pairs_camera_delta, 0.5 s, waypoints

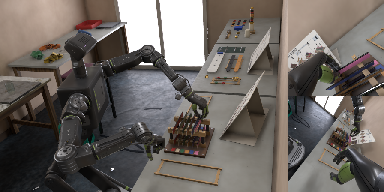R 44 265 1375, 12 88 46, 45 -46 76, 35, tips 15 22 124, 24 72 125, 6 71 125, -10 40 66, -22 39 60. L 315 118 1671, 16 88 44, -91 -4 41, 0, tips 15 -38 124, 24 -52 126, 6 -53 125, -10 -42 56, -22 -42 51. Base. Camera 1051, -13 -88 -45

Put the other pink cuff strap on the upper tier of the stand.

R: position x=+0 y=+0 z=+0 grip=-1 thumb thumb_x=+0 thumb_y=+1 thumb_z=+0 index index_x=+0 index_y=-1 index_z=+0 middle middle_x=+0 middle_y=+0 middle_z=+0 ring ring_x=-1 ring_y=+0 ring_z=+0 little little_x=+0 little_y=+0 little_z=-1 | L: position x=+5 y=+13 z=+11 rotation rx=-1.8 ry=-0.4 rz=-3.6 thumb thumb_x=+1 thumb_y=-11 thumb_z=-4 index index_x=-2 index_y=+6 index_z=-3 middle middle_x=+0 middle_y=+5 middle_z=-2 ring ring_x=+1 ring_y=+1 ring_z=+1 little little_x=+1 little_y=+1 little_z=+1 | base forward=+0 left=+0 turn_left=+0.0
